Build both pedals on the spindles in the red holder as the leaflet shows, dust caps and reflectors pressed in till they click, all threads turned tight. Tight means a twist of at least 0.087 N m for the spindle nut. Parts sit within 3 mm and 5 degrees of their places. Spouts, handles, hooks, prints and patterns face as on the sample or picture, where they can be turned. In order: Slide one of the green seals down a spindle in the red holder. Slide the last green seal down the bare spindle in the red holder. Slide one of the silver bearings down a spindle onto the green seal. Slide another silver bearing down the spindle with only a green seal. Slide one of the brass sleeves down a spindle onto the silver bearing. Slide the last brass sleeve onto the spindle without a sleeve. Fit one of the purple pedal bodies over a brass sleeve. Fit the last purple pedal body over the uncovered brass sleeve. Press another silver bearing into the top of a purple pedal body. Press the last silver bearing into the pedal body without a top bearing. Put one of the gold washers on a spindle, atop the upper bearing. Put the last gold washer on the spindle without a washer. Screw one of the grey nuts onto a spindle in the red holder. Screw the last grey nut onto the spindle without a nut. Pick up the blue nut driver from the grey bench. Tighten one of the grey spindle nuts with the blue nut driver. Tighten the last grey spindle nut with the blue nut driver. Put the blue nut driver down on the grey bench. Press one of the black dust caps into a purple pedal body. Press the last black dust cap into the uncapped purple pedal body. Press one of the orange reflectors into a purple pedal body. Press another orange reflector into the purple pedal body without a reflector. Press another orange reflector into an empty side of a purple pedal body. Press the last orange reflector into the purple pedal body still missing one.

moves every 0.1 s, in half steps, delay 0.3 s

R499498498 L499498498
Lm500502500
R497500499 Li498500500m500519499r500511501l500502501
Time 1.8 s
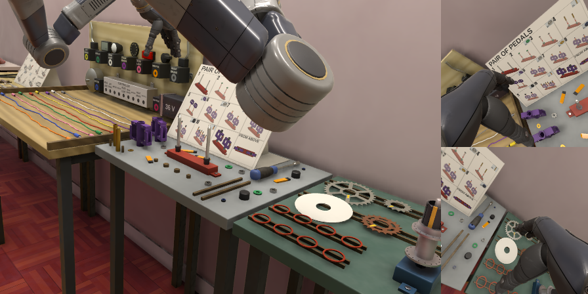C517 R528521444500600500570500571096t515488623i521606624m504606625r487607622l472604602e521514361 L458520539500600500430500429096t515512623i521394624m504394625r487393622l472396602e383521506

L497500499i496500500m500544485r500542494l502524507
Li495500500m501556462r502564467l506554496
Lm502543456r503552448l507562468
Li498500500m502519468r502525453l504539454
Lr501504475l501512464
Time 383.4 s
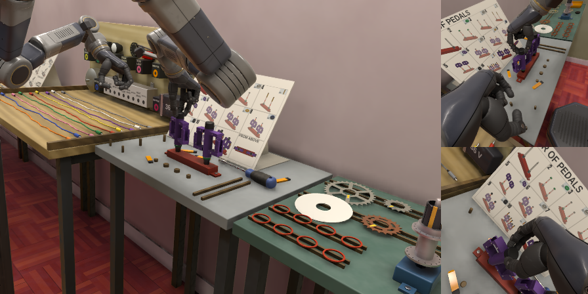C517 R475561520500600500547500588017t516530624i523561625m506563625r490540560l479540555e506522431 L421553538503588453400500494014t518473606i517433608m506456574r490460566l479461560e359536501

R501496497500480500500
R500496496500476500500r499501499l500501498
R500496496502476499500t499518494m500489496e519490488
R501496497502484499500t499521493i498489496m500488495r500501499
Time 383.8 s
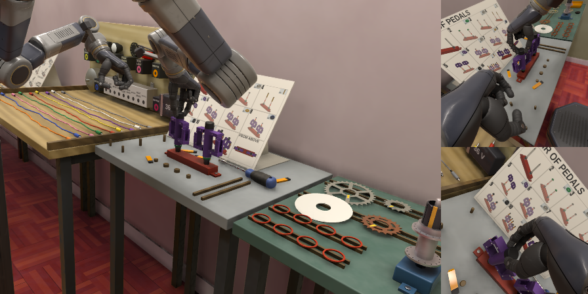C517 R475561520500600500541500591017t516530624i524560625m506563625r490541557l478541553e507521430 L421553538503588453400500494014t518473606i517433608m506456574r490460566l479461560e359536501

R501496497t500524491i498488495m500487494r500501499
Rt500525490m500486494
Rr500501499
Rt499517495i498493498m499491497
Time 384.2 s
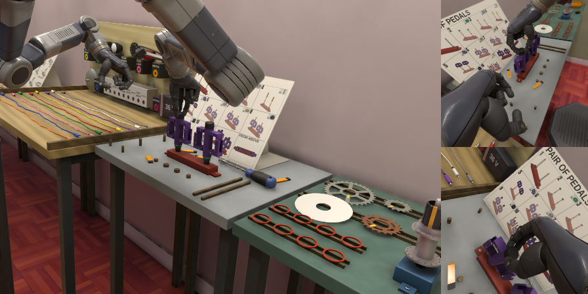C517 R475561520500600500530500596017t516530624i524560625m506563625r490542556l478542551e509520428 L421553538503588453400500494014t518473606i517433608m506456574r490460566l479461560e359536501

Rt500506499i499498500m499497499
R501498497t500499500i500501500m500501500r500499500
Rt500498500i500502500m500502500
Rt500497500i500503500m500503500
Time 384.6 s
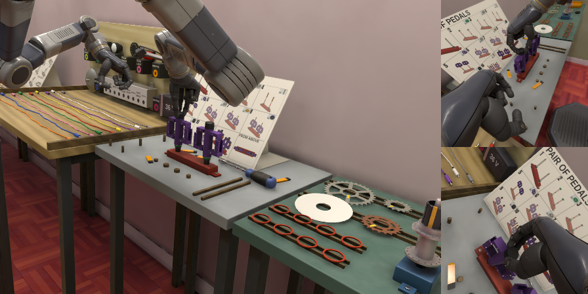C517 R475561520500600500530500595018t516529624i524561625m506564626r490543556l478542551e509520428 L421553538503588453400500494014t518473606i517433608m506456574r490460566l479461560e359536501

Rt500497500i500504500m500504500
Rt499494500i500509500m500506500r500498503l500499504
R498500496t499496500i500507500r500499506l500499503
Rr500499505l501498506
Rl500499503
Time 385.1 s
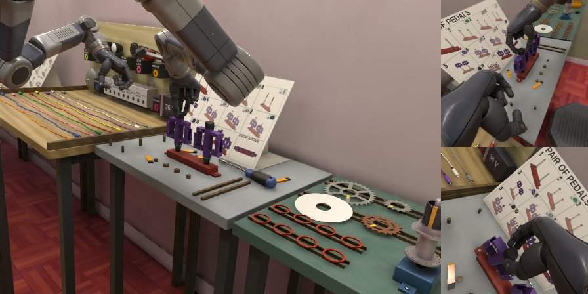C517 R475561520500600500530499595026t516526624i524565625m506568626r490542556l478542551e509520428 L421553538503588453400500494014t518473606i517433608m506456574r490460566l479461560e359536501

Rr500501504l500500503
Rr500500504l500500502
Rr500501503
Rr500500502
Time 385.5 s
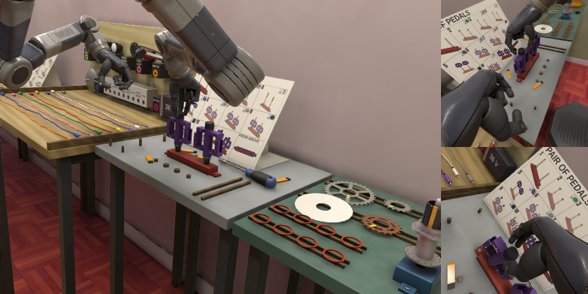C517 R475561520500600500530500595034t515522624i524571625m506572626r490540562l478540557e509520428 L421553538503588453400500494014t518473606i517433608m506456574r490460566l479461560e359536501

Rl501500501
R501492497
R500484496
R505472487499498503500
R513462473500498506500
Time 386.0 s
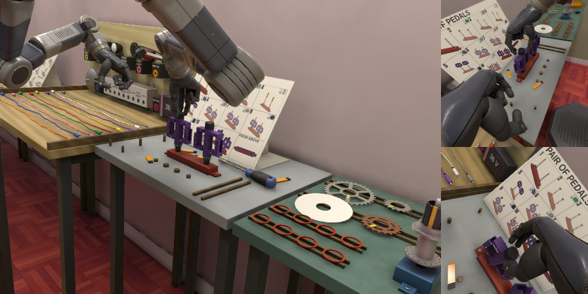C517 R475561520500600500530500595034t515522624i524571625m506572626r490541566l479540559e509520428 L421553538503588453400500494014t518473606i517433608m506456574r490460566l479461560e359536501

R525460455502496510500
R535464438503494512500e522498428
R544474424503492512500e520500406
R548484416502492514500e509504390
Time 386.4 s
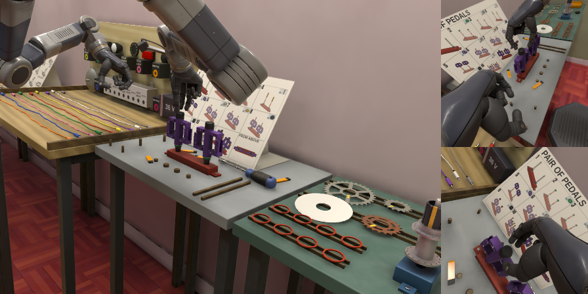C517 R477554516497600501529500596034t515522624i524571625m506572626r490541566l479540559e512520422 L421553538503588453400500494014t518473606i517433608m506456574r490460566l479461560e359536501

R549492413502492516500e495504383
R551496412502492516500e486500382
R552500410502492516500e482492386
R552502410502492514500e476486393
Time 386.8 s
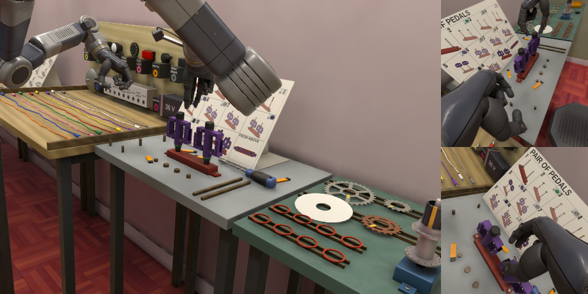C517 R486549500487599502523501597034t515522624i524571625m506572626r490541566l479540559e514520399 L421553538503588453400500494014t518473606i517433608m506456574r490460566l479461560e359536501

R554502409500492515500e470482404
R552502410501490517500
R552504412502490516500
R552508412502492514500
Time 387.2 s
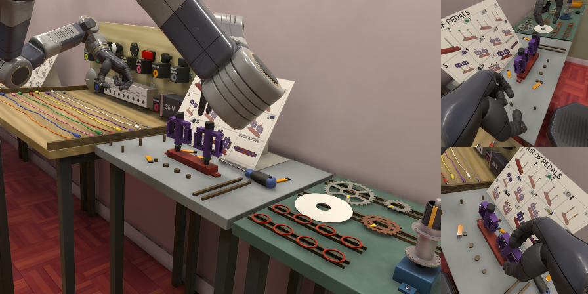C517 R497549481475597503517501599034t515522624i524571625m506572626r490541566l479540559e508518374 L421553538503588453400500494014t518473606i517433608m506456574r490460566l479461560e359536501

R551510412502492514500
R547512414502492516500
R544510422502492514500
R538508435500492511500e495486483
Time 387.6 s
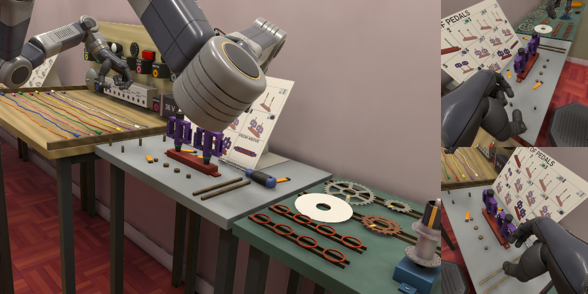C517 R508550461464593503511501599034t515522624i524571625m506572626r490541566l479540559e499516360 L421553537503588453400500494014t518473606i517433608m506456574r490460566l479461560e359536501

R527506454501494508500e503488490
R514504471500496506500
R505502485
R500500496
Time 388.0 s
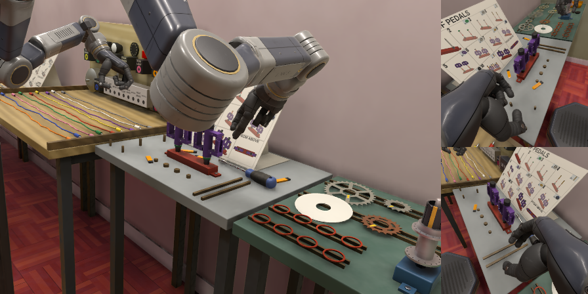C517 R517553445455589503505500600034t515522624i524571625m506572626r490541566l479540559e496514356 L421553537503588453400500494014t518473606i517433608m506456574r490460566l479461560e359536501

hold
hold
hold
hold
R498500501
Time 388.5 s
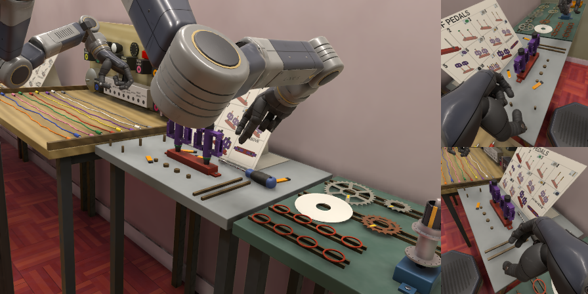C517 R518553443453588502504500600034t515522624i524571625m506572626r490541566l479540559e496513356 L421553537503588453400500494014t518473606i517433608m506456574r490460566l479461560e359536501

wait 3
B501499497
B502496490
B503490478
B505485466
B507480456
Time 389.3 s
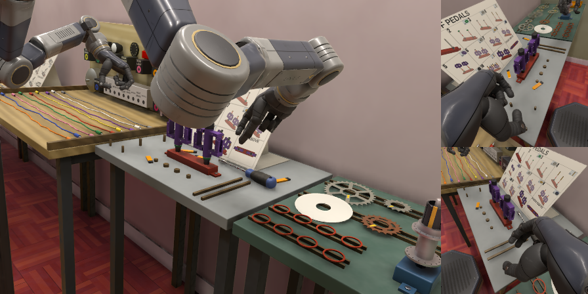C517 R519553442453588502505500600034t515522624i524571625m506572626r490541566l479540559e496513355 L423553537502588453400500495014t518473606i517433608m506456574r490460566l479461560e361536501

B508476447
B508472438
B509469432
B510467427
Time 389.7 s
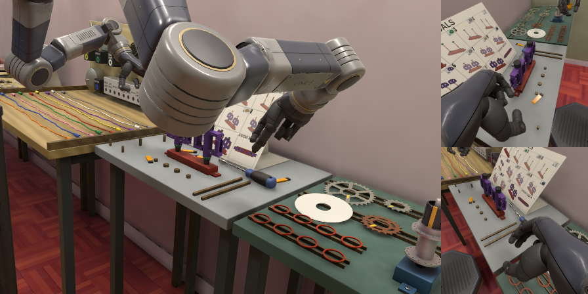C517 R528553423454588508518500598034t515522624i524571625m506572626r490541566l479540559e494513340 L446553531496588453400500508014t518473606i517433608m506456574r490460566l479461560e379536503

B510466424
B510465423
B510466424
B510467426
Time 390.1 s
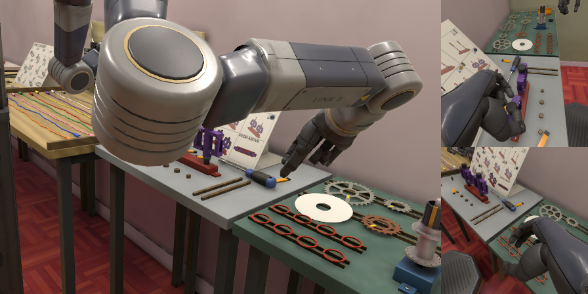C517 R538553389457588518539500592034t515522624i524571625m506572626r490541566l479540559e486513316 L481553512486588455404500530014t518473606i517433608m506456574r490460566l479461560e410536500

B509469430
B509471436
B508475443
B507479452
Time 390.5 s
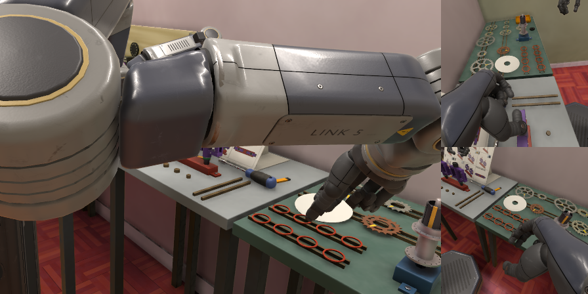C517 R540553353462588528559500581034t515522624i524571625m506572626r490541566l479540559e473513293 L512553486476588460414500550014t518473606i517433608m506456574r490460566l479461560e440536490

B505483463
B504488474
B502493485
hold
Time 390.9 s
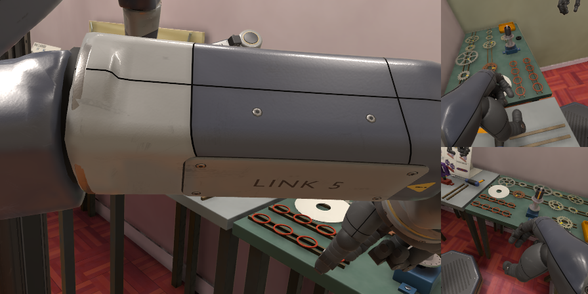C517 R537553329467588534570500571034t515522624i524571625m506572626r490541566l479540559e461513280 L529552464470588464422499563014t518473606i517433608m506456574r490460566l479461560e458536480

hold
hold
hold
hold
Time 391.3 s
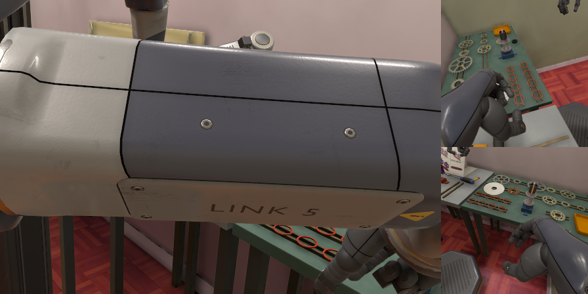C517 R536553325467588534572500569034t515522624i524571625m506572626r490541566l479540559e459514278 L531553461469588464424500565014t518473606i517433608m506456574r490460566l479461560e461536478

hold
hold
hold
L499502503500496500500
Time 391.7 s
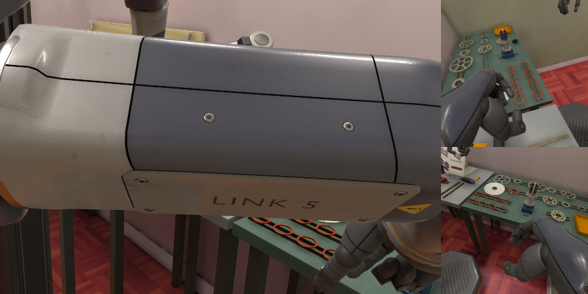C517 R536553325467588534572500569034t515522624i524571625m506572626r490541566l479540559e459513278 L531553461469588464424500565014t518473606i517433608m506456574r490460566l479461560e461536478

L500504504502490499500
L501506508504484498500t500499500i500501500
L504508509506476498500
L505512511507470497500
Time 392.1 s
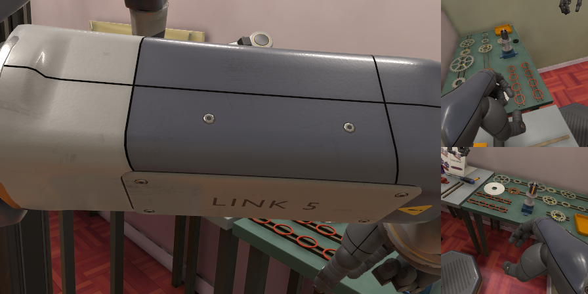C517 R536553326467588534572500569034t515522624i524571625m506572626r490541566l479540559e459513278 L532553461471588464422500562014t518473606i517433608m506456574r490460566l479461560e460537476

L506516515509466496500
L506516515509464496500
L506514515507464497500
L508514514507466497500
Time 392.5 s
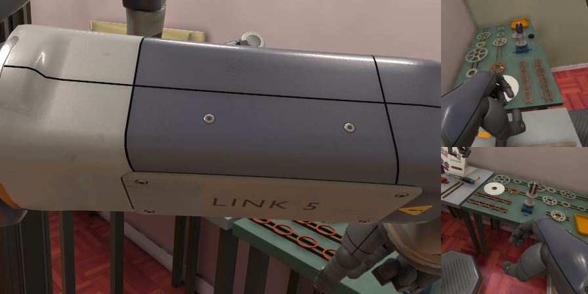C517 R536553325467588534572500569034t515522624i524571625m506572626r490541566l479540559e459513278 L533556464481591463410498544013t518472606i517433608m506456574r490460566l479461560e457540468

L507516512509466496500
L507516512510464498500
L506516515508464499500
L506516515508466499500
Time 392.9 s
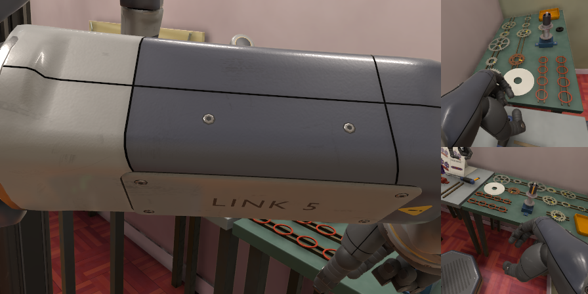C517 R536553325467588534572500569034t515522624i524571625m506572626r490541566l479540559e459513278 L536560467493593465402499518012t518472606i517433608m506456574r490460566l479461560e455543455

L508514514509464501500
L509514511509464501500
L507516512510466503500
L507516512508466503500e497496460
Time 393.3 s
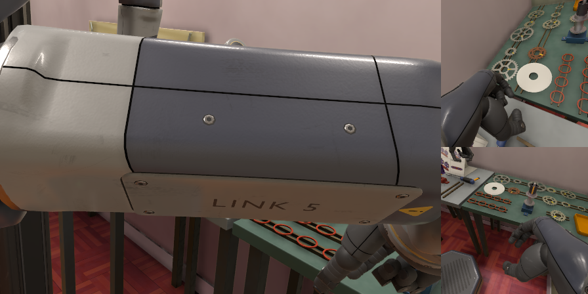C517 R536553325467588534572500569034t515522624i524571625m506572626r490541566l479540559e459513278 L538563470502595470400499490012t518472606i517433608m506456574r490460566l479461560e456544441

L509516511508464503500e493494466
L508516514510464503500e493494468
L508516514510464503500e495496472
L510516513508464503500e498496479
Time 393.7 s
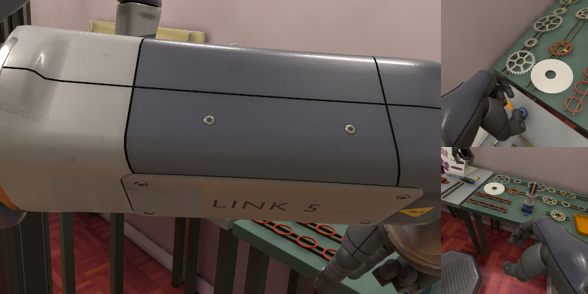C517 R536553325467588534572500569034t515522624i524571625m506572626r490541566l479540559e459513278 L541567472507597477407498464012t518472606i517433608m506456574r490460566l479461560e456543431

L509516511508466503500e498496486
L508516514508466503500
L510516513506464504500
L510516513505464507500
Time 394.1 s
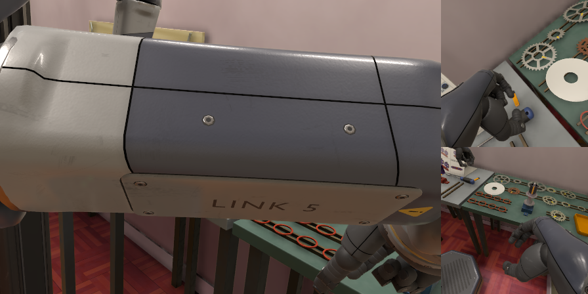C517 R536553325467588534572500569034t515522624i524571625m506572626r490541566l479540559e459513278 L543571476509599486420499440012t518472606i517433608m506456574r490460566l479461560e455542427

L510516513505464507500
L511516515503464507500
L511516515503464507500
L509518516504464509500
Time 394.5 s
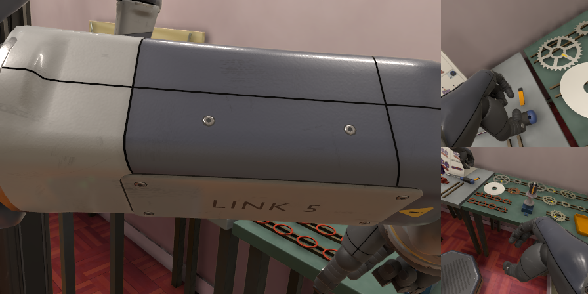C517 R536553325467588534572500569034t515522624i524571625m506572626r490541566l479540559e459513278 L546574478508599492439499421012t518472606i517433608m506456574r490460566l479461560e455543433

L508518514503464507500
L511516515503464507500
L510516513503464507500
L512514513503464507500
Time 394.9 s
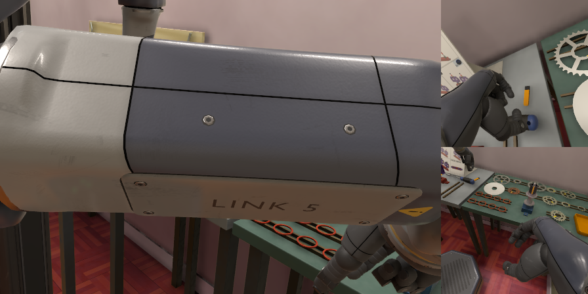C517 R536553326467588534572500569034t515522624i524571625m506572626r490541566l479540559e459513278 L548578482503600497462498407012t518472606i517433608m506456574r490460566l479461560e458543458

L512514513501464508500
L511514515500464506500
L511516515499464507500
L511516515499464509500
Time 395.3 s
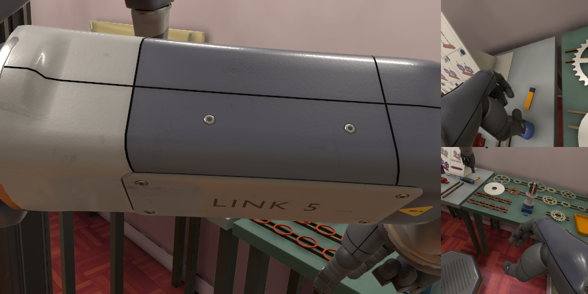C517 R536553325467588534572500569034t515522624i524571625m506572626r490541566l479540559e459513278 L550582485497600500489499401012t518472606i517433608m506456574r490460566l479461560e471539469

L511514515499464509500
L509514516497466508500
L509516516497466508500e555472508
L511518515497464508500
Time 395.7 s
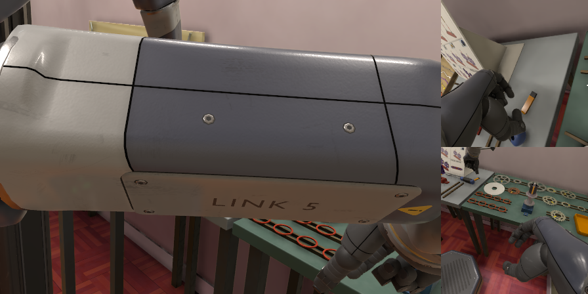C517 R536553325467588534572500569034t515522624i524571625m506572626r490541566l479540559e459513278 L553585488491600498517499401012t518472606i517433608m506456574r490460566l479461560e484535472

L511516517499466507500
L509512516499470507500
L507510512498474505500
L503508507498480505500
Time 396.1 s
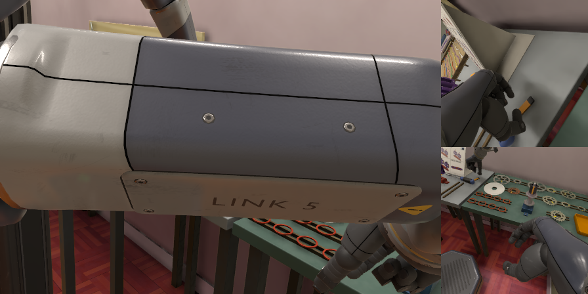C517 R536553325467588534572500569034t515522624i524571625m506572626r490541566l479540559e459513278 L555589491487599493542499409012t518472606i517433608m506456574r490460566l479461560e496529472

L502504504499488503500
hold
hold
L496500502500500500500
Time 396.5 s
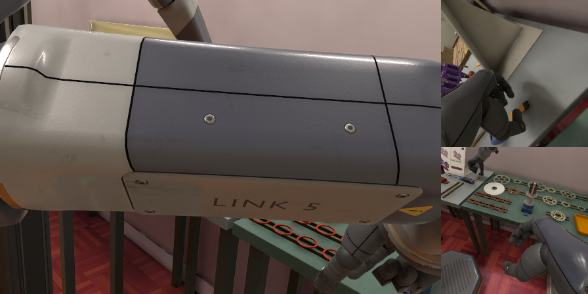C517 R536553325467588534572500569034t515522624i524571625m506572626r490541566l479540559e459513278 L557591493484598489556500417012t518472606i517433608m506456574r490460566l479461560e504524471

hold
hold
hold
hold
L499498503
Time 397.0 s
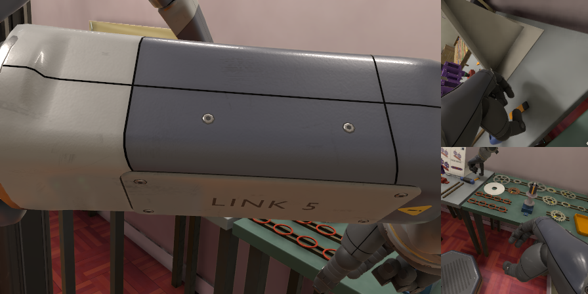C517 R536553325467588534572500569034t515522624i524571625m506572626r490541566l479540559e459513278 L557591493484598489556500417012t518472606i517433608m506456574r490460566l479461560e504524470

hold
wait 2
L498506501500502500500
L498514501500504500500
L499522498
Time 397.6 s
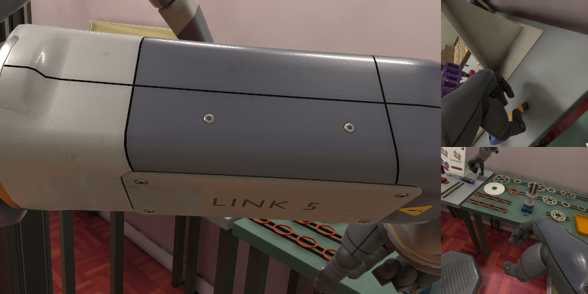C517 R536553325467588534572500569034t515522624i524571625m506572626r490541566l479540559e459513278 L557591493484598489556500417012t518472606i517433608m506456574r490460566l479461560e504524471

L499528498500502500500
L499524498
L497518499t500497500i501504500
L498512501t500496500i501505500
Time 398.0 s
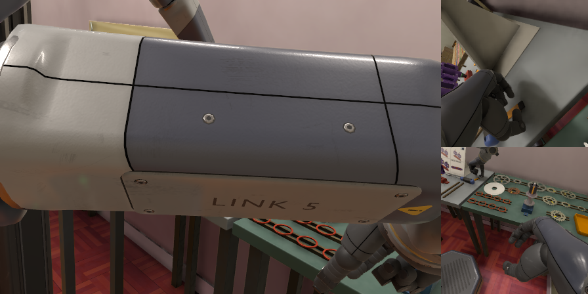C517 R536553325467588534572500569034t515522624i524571625m506572626r490541566l479540559e459513278 L557596493484598490554500416012t518472606i517433608m506456574r490460566l479461560e505523469

L498508501i501505500
Lt500497500i500504501
Li500504501
Lt500498500i500504501
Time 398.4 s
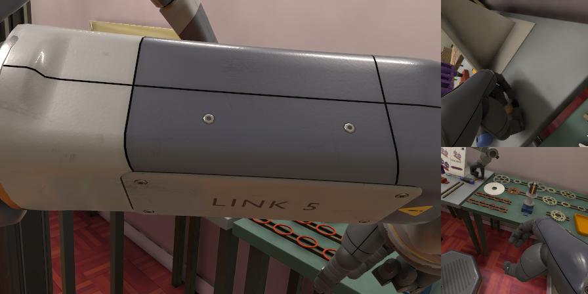C517 R535553325467588534572500569034t515522624i524571625m506572626r490541566l479540559e459513278 L557599493484598490554501416007t518469606i518437607m506456574r490460566l479461560e507523468

Lt500498500i500504501
Lt500497500i500504501
Lt500500499i500501500
Lt501498498i501503498m500500499r500500498l500500498
L497504499m500500497r500500497
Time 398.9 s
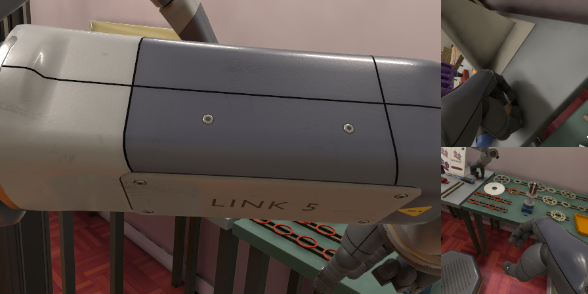C517 R536553325467588534572500569034t515522624i524571625m506572626r490541566l479540559e459513278 L557598493484598490554501416003t517466607i518441608m506456574r490460566l479461560e507523468

L497498499t500497499l500500497
L496490500497502499500t500496499i500504500m500500497r500499498
L491478499499504498500i500504499m500500497r500499498l500500498
L483458501499508498500t500495498i500505498m500500497r500500497l501499498
L477440501498512496500i501504498m500500497r500500497l501499498
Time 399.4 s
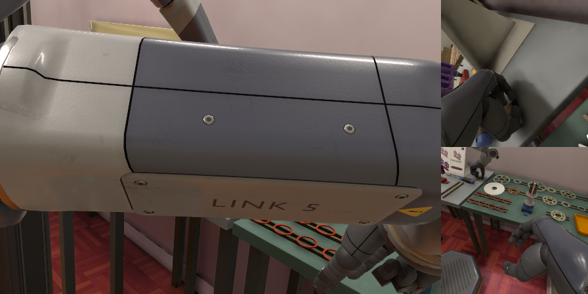C517 R536553325467588534572500569034t515522624i524571625m506572626r490541566l479540559e459513278 L557598493484598490554500416003t518466606i519441607m506456571r490460563l479461557e506523468

L470426499498514494500i501505498m500500497l501499498e440524529
L466420501495516493500t501494497m500500497r500499497l500500498
L472438501496514495500t501493497i501507497m500500497l500500498
L481462501499510498500t501492496i501507496r500499498l500500498
